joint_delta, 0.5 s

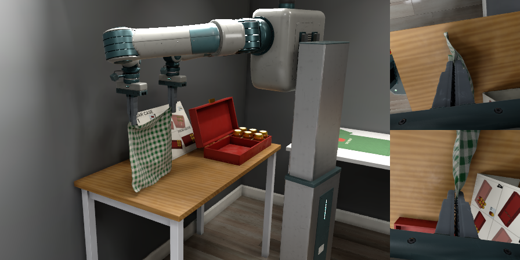R joints 83 -1 -95 85 -97 84 -14, 552 138 316, 0 0 -100, 98 19 0, 3. L joints 82 70 -96 116 -98 79 -32, 498 413 315, 0 0 -100, 98 19 0, 2. Torso joints 935. Base. Camera -736 1334 700, 66 -70 -26, -72 -69 1

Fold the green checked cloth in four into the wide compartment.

R563487546415559549421502 L568467552427574594451498 B500500500
